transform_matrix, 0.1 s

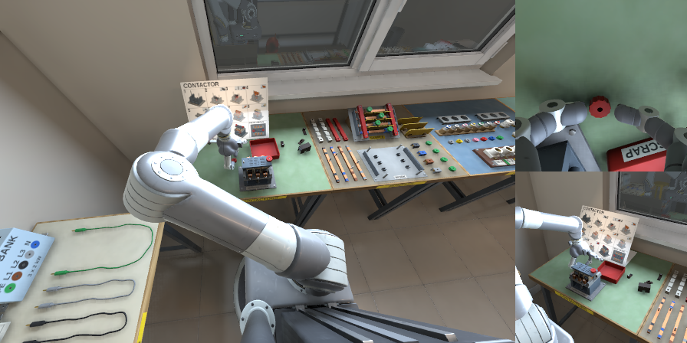R 556 238 13, 7 -10 -99, 96 -26 9, 31, tips 0 -28 158, 30 119 161, 0 26 160, -30 119 162. Base. Head -3 56. Camera 11 153 702, 56 -3 -83, -6 -100 0
matrix: 0.271 0.960 0.068 0.556 0.960 -0.264 -0.096 0.238 -0.074 0.091 -0.993 0.013; gripper: 0.031; thumb: 0.000 -0.028 0.158; index: 0.030 0.119 0.161; middle: 0.000 0.026 0.160; ring: -0.030 0.119 0.162
base: 0.000 0.000 0.000
head: -0.060 0.974

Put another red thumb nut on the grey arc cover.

matrix: 0.271 0.960 0.068 0.556 0.960 -0.264 -0.091 0.239 -0.070 0.090 -0.994 0.015; gripper: 0.035; thumb: 0.000 -0.030 0.158; index: 0.030 0.124 0.157; middle: 0.000 0.029 0.160; ring: -0.030 0.124 0.157
